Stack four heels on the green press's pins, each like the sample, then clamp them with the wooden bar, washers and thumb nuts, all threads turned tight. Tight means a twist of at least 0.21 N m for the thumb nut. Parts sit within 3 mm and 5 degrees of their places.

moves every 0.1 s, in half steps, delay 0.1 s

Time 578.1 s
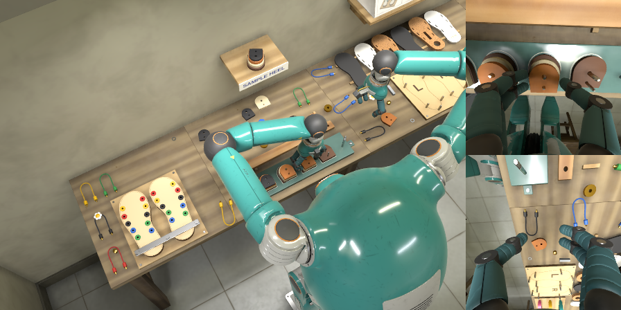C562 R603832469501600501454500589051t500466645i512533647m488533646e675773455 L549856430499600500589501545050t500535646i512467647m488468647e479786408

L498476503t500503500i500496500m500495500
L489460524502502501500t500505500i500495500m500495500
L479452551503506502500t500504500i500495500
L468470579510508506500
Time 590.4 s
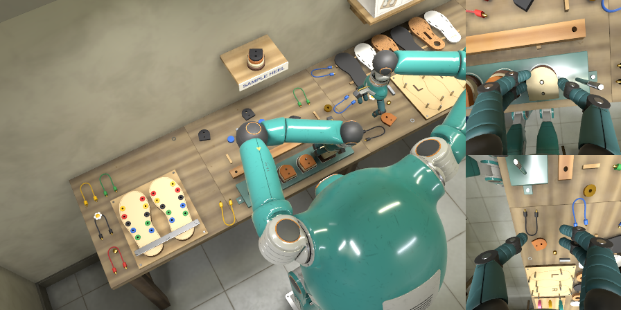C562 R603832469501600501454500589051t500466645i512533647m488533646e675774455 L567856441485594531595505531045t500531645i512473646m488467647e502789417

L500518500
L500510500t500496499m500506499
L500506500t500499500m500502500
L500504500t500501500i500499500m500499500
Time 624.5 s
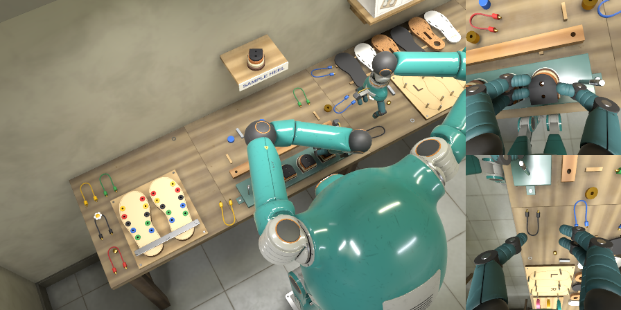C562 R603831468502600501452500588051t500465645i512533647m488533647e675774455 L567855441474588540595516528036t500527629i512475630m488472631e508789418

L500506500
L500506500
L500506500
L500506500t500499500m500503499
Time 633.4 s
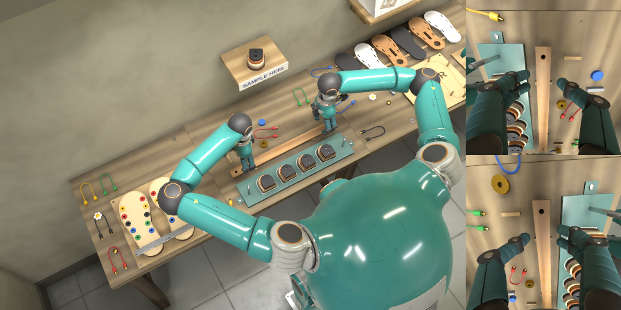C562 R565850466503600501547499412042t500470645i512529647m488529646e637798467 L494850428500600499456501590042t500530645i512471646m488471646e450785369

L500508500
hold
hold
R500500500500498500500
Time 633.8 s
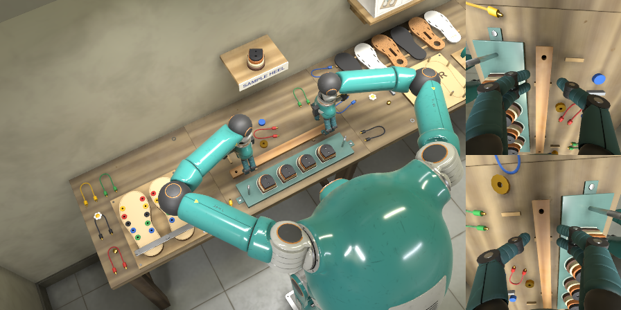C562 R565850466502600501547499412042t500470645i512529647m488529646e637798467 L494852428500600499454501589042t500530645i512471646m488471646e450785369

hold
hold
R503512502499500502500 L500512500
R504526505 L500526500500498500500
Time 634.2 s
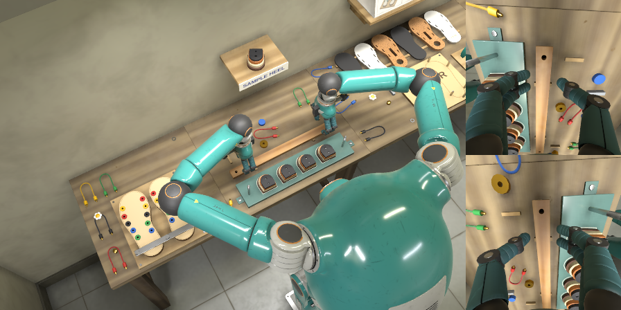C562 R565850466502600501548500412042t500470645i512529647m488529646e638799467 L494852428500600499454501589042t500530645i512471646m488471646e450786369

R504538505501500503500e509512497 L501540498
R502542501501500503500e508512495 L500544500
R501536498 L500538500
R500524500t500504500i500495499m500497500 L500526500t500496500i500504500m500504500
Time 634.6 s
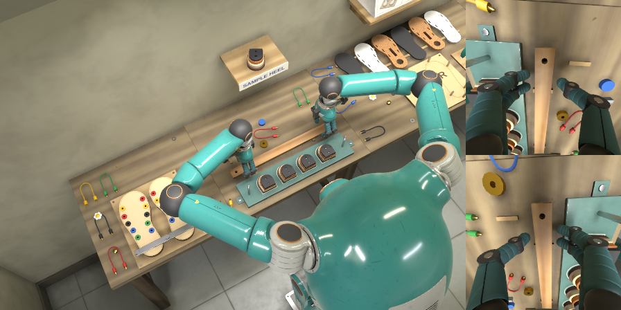C562 R565859467501600500547500412042t500470645i512529647m488529646e639802466 L494860428500600499454501589042t500530645i512471646m488471646e450790369

R500514500i500494499m500496500 L500516500i500505500
R500506500t500504500 Lt500496500m500504500
R500502500t500504500i500495500m500496500 L500500500t500496500i500505500m500504500
Rt500504500i500496500m500496500 Lt500496500i500505500m500504500
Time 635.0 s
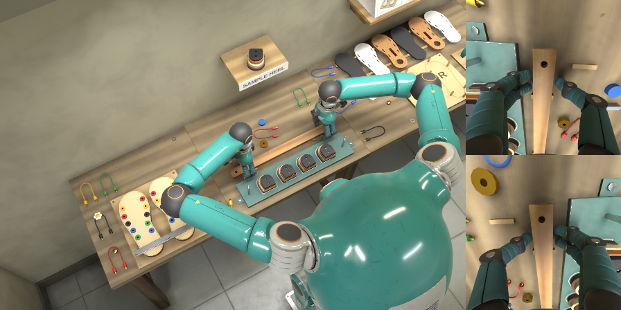C562 R565861467501600500547500412034t500474645i512524646m488526646e640803466 L494863428500600499454501589034t500527645i512476646m488475646e450791369

Rt500504500i500496500m500496500 Lt500496500m500504500
Rt500499500i500501500m500496500 Lt500501500i500499500m500504500
Rm500496500 Lt500498500i500502500m500501500
Rt500503499i500497499m500499500 Lt500493498i500505498m500504499
R500498500t500510498i500493499m500496499 Lt500487496i500509497m500507497
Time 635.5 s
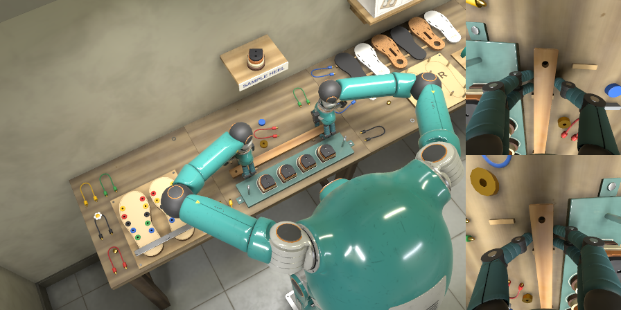C562 R565861467501600500547500412031t500474645i512523646m488521646e640803466 L494863428500600499454501589029t500524645i512478647m488478647e450791369

R500490500t500515496i500490498m500493498 L500490500t500487496i500510497m500509497
R500476500i500490497m500492497 L500476500t500487496i500510497m500509497
R500456500t500513496i500488497m500490497 L500454500
R501440498 L502440497
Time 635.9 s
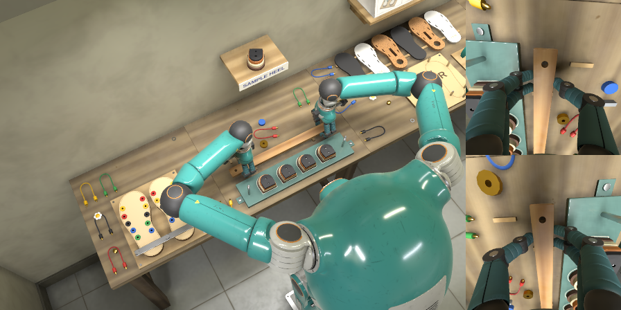C562 R565856466501600500547500412027t500477645i512522647m488521646e640800466 L494858428500600499454501589027t500523645i512479646m488479646e450788369

R504432493 L506432490
R509434482 L510436480e494460491
R517448466 L517448466
R525464454 L526466452
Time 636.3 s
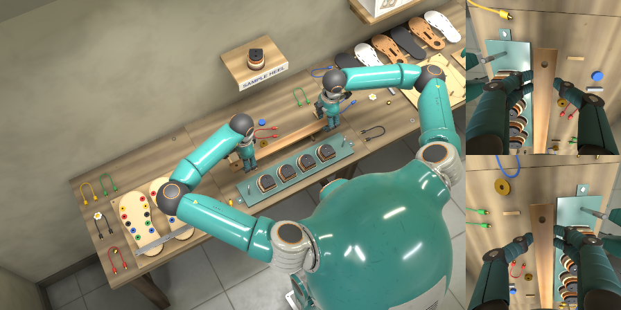C562 R567843462501600501547500412027t500477645i512521647m488521646e641794467 L497845424500600500453501589027t500523645i512479646m488479646e448781367

R527480451 L527482451
R525492457 L523494457
R518500469 L516498468
R510500480 L510500480
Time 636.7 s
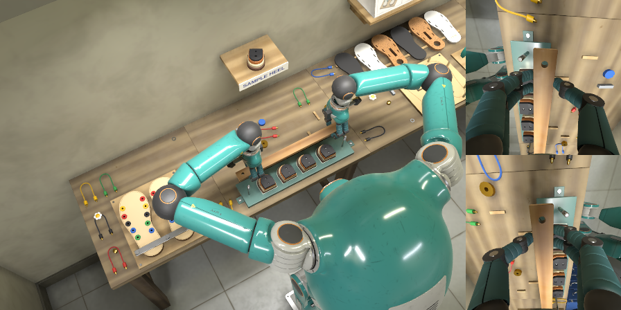C562 R572840453501600501547500412027t500477645i512521647m488521646e645793467 L502842415500600500454500589027t500523645i512479646m488479646e447779363

R505500492 L504502491
hold
hold
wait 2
R505500492 L504500491
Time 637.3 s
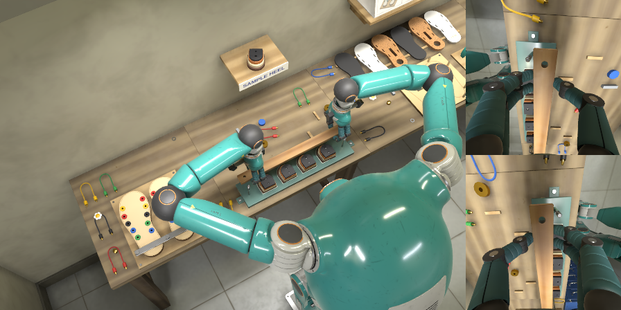C562 R573840452501600500547500412027t500477645i512521647m488521646e645793467 L502842413500600499453501589027t500523645i512479646m488479646e447779363

R509500482 L509500482
R512500477 L511500479
R512500477 L512502477
R510500480 L510502480
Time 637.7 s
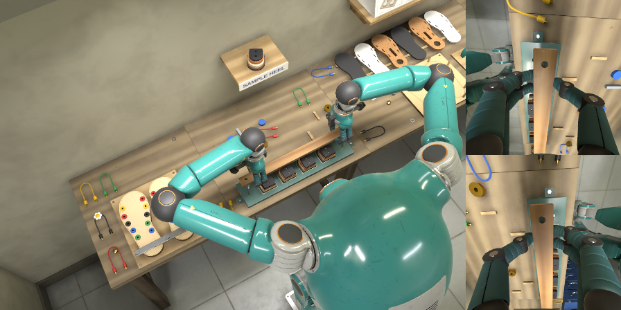C562 R575840448501600501547500412027t500477645i512521647m488521646e646793466 L504842410500600499453501588027t500523645i512479646m488479646e446779362

R509500487 L506500487
R504500493 L502500494
R501502498 L501502498
R500504500 L500504500
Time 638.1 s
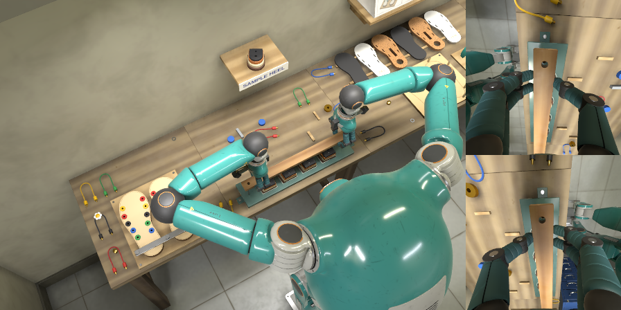C562 R576840445501600501547500412027t500477645i512521647m488521646e647793466 L505842407501600499453501589027t500523645i512479646m488479646e446779361

R500504500 L500504500
R500504500 L500504500
R500504500 L500504500
R500506500 L500506500
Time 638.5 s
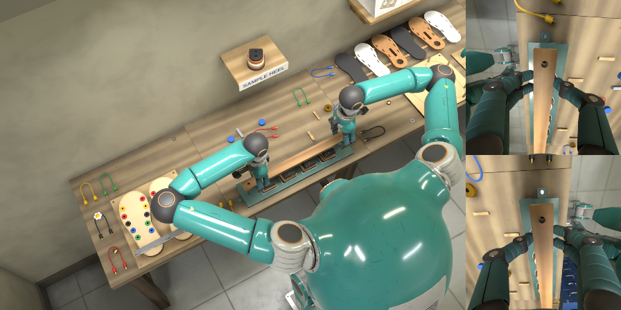C562 R576841446501600500547500412027t500477645i512521647m488521646e647794466 L505843407500600499453501589027t500523645i512479646m488479646e446780361

R500508500 L500508500
R500510500 L498512499
R500514500 L498514499
R500518500 L500518500
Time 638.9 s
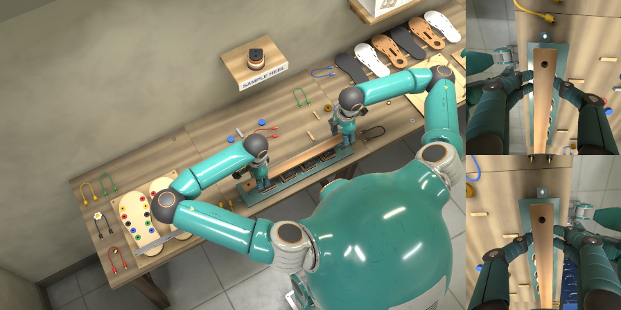C562 R576843446501600500547500412027t500477645i512521647m488521646e647795466 L505846407501600499454501589027t500523645i512479646m488479646e446781361

R502520501 L500522500
R502522501 L500522500
R500520500 L500520500
R500514500 L498514499
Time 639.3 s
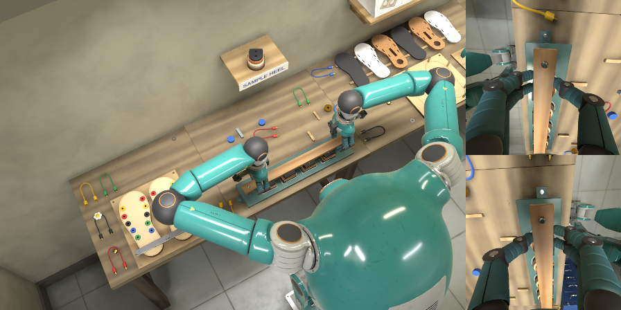C562 R576848446501600500547500412027t500477645i512521647m488521646e647798465 L505850407501600499454501589027t500523645i512479646m488479646e446784362

R501510498t500510497i500491497m500493498 L498510499t500491497i500508498m500507498
Rt500503499i500497499m500498499 Lt500497499i500503499m500502499
R500502500t500499500i500501500m500501500 L500502500t500501500i500499500m500499500
Rt500498500i500502500m500502500 Lt500502500i500498500m500498500
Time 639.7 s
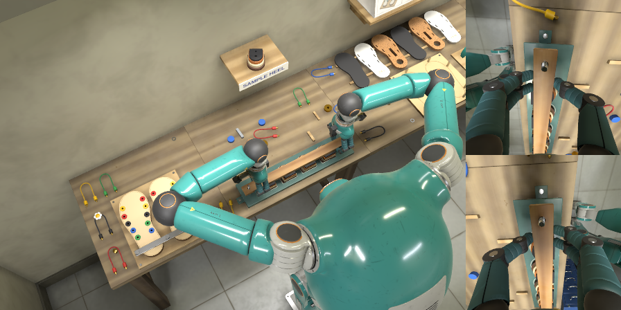C562 R576850445501600500547500412028t500476646i512522647m488522646e647799465 L505852407501600499454501589028t500524645i512478646m488478646e446785362

Rt500497500i500503500m500503500 Lt500503500i500497500m500497500
Rt500496500i500504500m500504500 Lt500504500i500496500m500496500
Rt500495500i500507500m500506500 Lt500505500i500494500m500494500
Ri500505500
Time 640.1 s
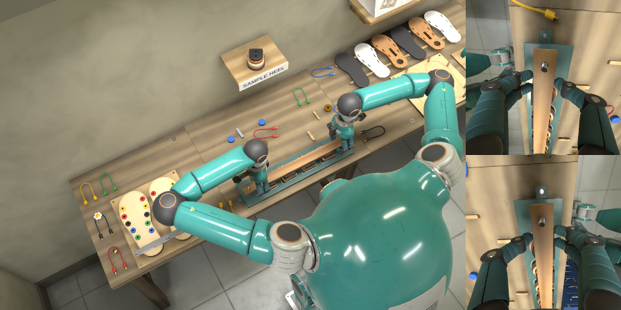C562 R576850446501600500547500412036t500473646i512525647m488525646e647799465 L505852407501600499454501589035t500527645i512475646m488475646e446785362

hold
hold
hold
hold
L500484500e498484496
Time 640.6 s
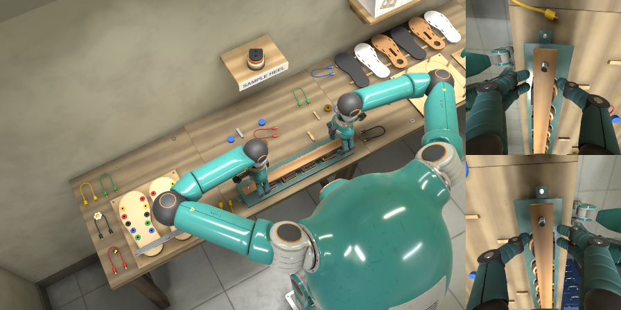C562 R576850446501600500547500412043t500470646i512529647m488529647e647799465 L505852407501600499454501589042t500530645i512471646m488471646e446785362

L500470500e499474497
L500462500
L501464498
L500470500
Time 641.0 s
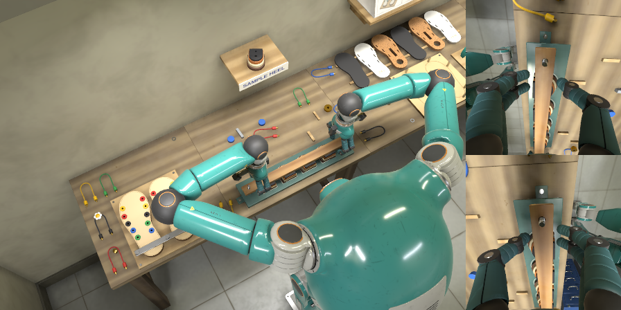C562 R576850446501600500547500412043t500470646i512529647m488529647e648798465 L505845407500600499454501589042t500530645i512471646m488471646e446780361

L500482500
L500490500
hold
hold
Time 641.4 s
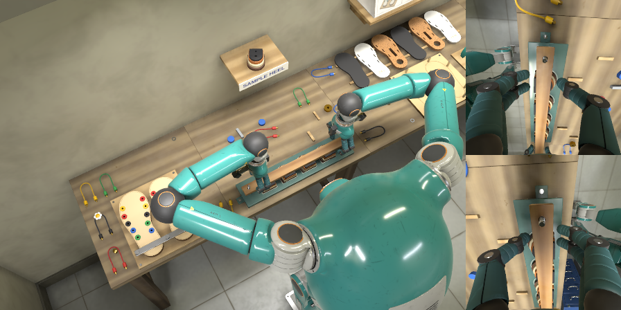C562 R576850446501600500547500412043t500470646i512529647m488529647e648798465 L505842407500600499454501589042t500530645i512471646m488471646e446778361

hold
Lt500503501i500498501m500498501
Lt500513504i500487503m500487503
Lt500529504i500476503m500471503
Lt500536501i500463500m500466501
Lt500533496i500466497m500468497
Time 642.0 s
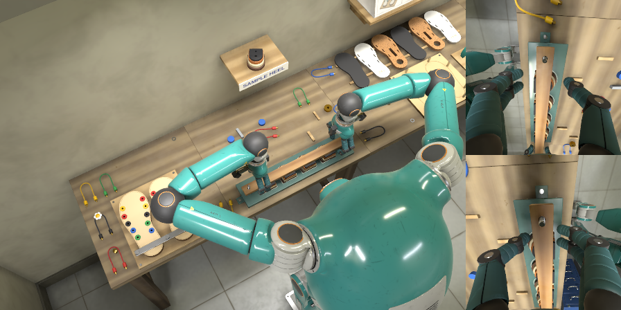C562 R576850446501600500547500412043t500470646i512529647m488529647e648798465 L505842407500600499454501589091t500555650i512449650m488446650e446778361

Lt500519496m500480497
Lt500510497
Lm500496499
hold
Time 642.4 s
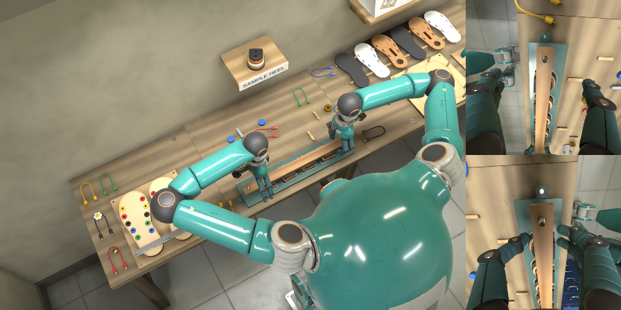C562 R576850446501600500547500412043t500470646i512529647m488529647e648798465 L505842407500600499454501589126t500575646i512426647m488427647e446778361

R500496500 L499498502t500491500i500509500m500508500
R500488500 L499494502500498500500t500487500i500512500m500512500
R502464501 L497488501500492500500i500512500
R503432502 L493482503500484500500t500491499i500511499m500510499
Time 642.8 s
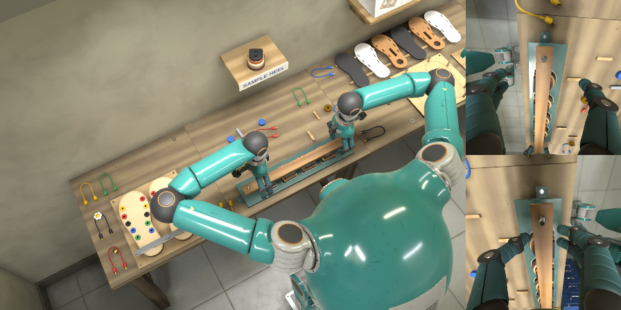C562 R577846446501600500547500412043t500470646i512529647m488529647e647796465 L505841407500600499451501587109t500564646i512438647m488437647e446778361

R526426515 L484482511503476499500t500493500i500511500m500510500
R564444534 L469488518504470500500t500494500i500512500m500511500
R592464552 L460494525505466503500t500494500i500512500m500512500
R599476561 L454500530507464504500t500493500i500512496m500511499
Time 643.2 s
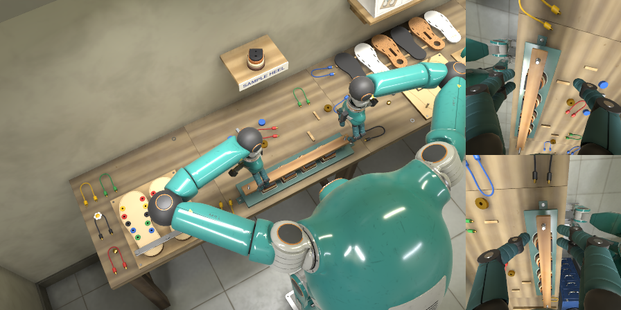C562 R589834452500600500547500412043t500470646i512529647m488529647e662785461 L499838411500600502434498575089t500556646i512451647m488449647e445776358

R589480562499500497500e590448448 L450504534508464503500t500493500i500512491m500511494
R569478556e564450456 L447506535511466502500t500492500i500513485m500512488
R546488544e538470470 L446508536511468502500t500491497i500511487m500512485
R524504525 L447506538511470502500t500491494i500510492m500511489
